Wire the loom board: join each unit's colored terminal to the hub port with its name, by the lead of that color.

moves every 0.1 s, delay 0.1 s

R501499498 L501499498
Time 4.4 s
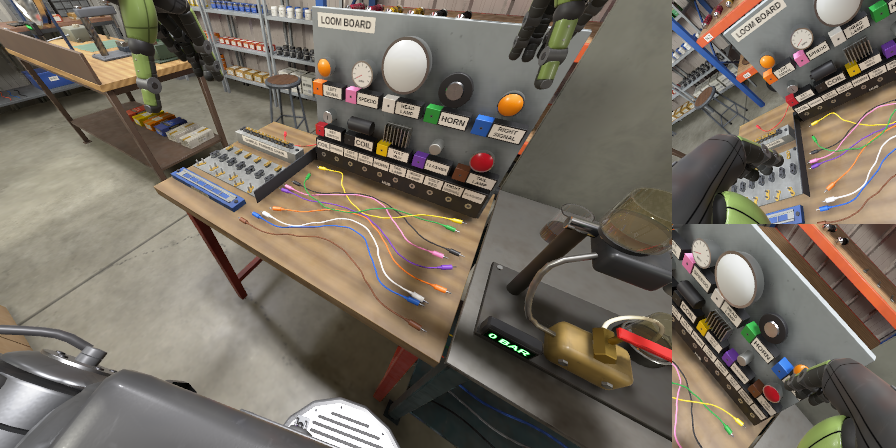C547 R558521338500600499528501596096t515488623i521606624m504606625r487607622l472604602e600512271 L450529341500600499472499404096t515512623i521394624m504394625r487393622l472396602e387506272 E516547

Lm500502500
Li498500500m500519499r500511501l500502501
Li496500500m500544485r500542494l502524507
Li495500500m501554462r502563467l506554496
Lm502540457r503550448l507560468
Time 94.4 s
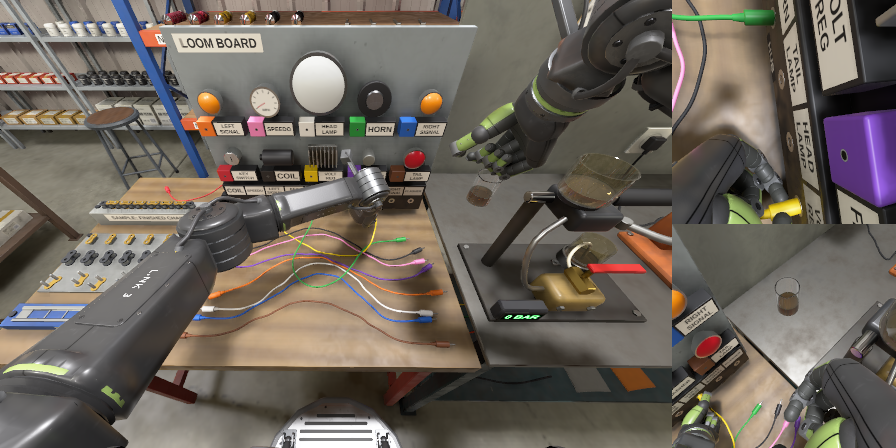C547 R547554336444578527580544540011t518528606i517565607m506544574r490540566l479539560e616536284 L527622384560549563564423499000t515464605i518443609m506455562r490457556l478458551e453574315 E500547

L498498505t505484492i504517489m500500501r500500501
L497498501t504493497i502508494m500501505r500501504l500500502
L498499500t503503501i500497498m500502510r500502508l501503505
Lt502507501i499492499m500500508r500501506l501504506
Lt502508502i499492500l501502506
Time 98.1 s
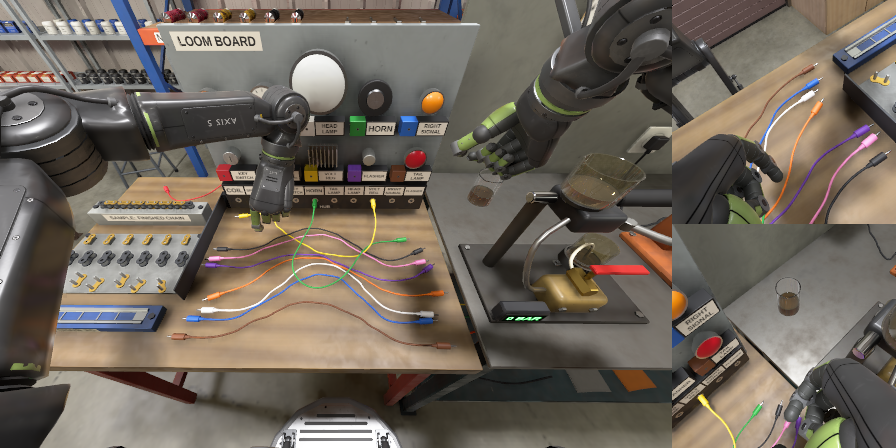C547 R547554335444578526580544540011t518528606i517565607m506544574r490540566l479539560e616536282 L455597350473591533509468594045t515494621i515412622m507457574r490460567l479461559e419533310 E500547

L459514496491484503500
L460517496492486502500
L461520496494489502500
L463524496496493501500
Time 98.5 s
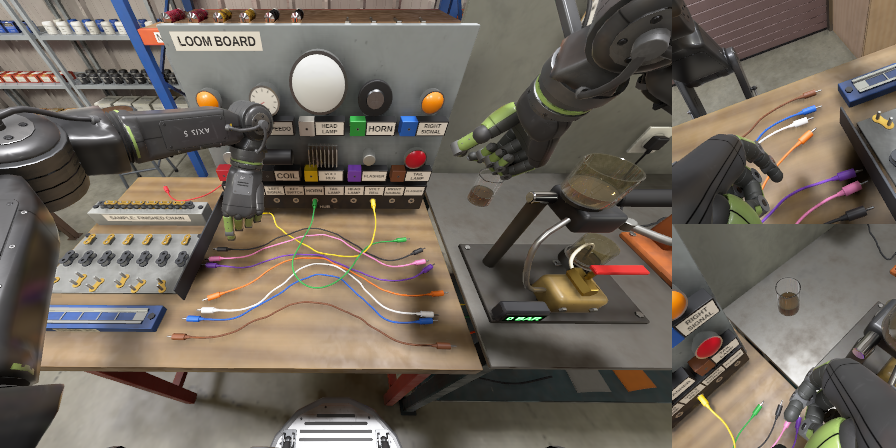C547 R548554335444578526580544540011t518528606i517565607m506544574r490540566l479539560e617536282 L437605348465592515490480597045t515494621i515412622m507457574r490460567l479461559e412539308 E500547

L465529495
L471530495500499501500
L480529496
L489525497
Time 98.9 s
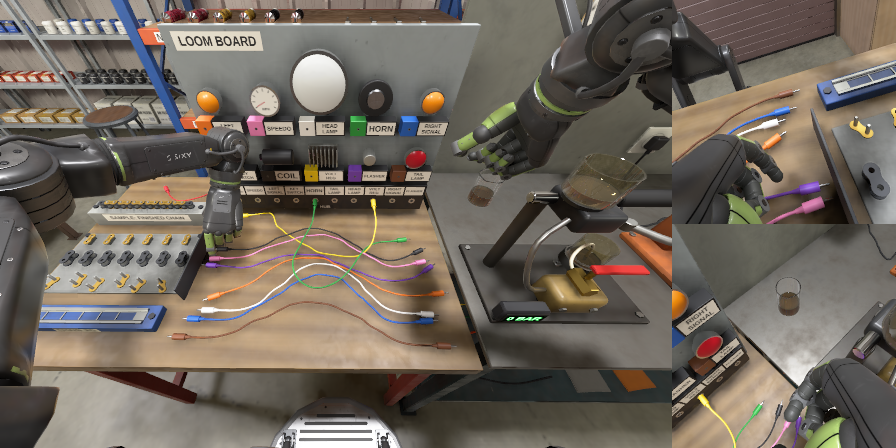C547 R548554335444579526580544540011t518528606i517565607m506544574r490540566l479539560e617536282 L425618347464592513487481597045t515494621i515412622m507457574r490460567l479461559e406546306 E500547

L495519498
L499511499
L500504499
hold
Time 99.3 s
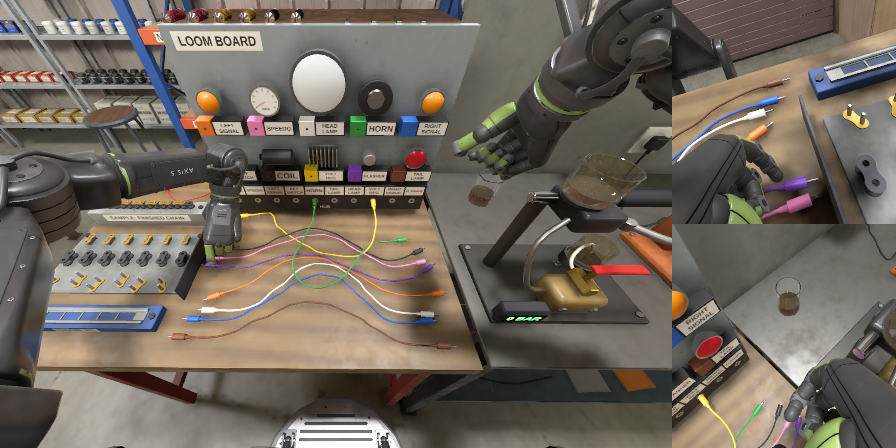C547 R548554335444578526580544540011t518528606i517565607m506544574r490540566l479539560e617536282 L424623346464592513487481597045t515494621i515412622m507457574r490460567l479461559e406549306 E500547

L500499499
hold
hold
hold
L501499499
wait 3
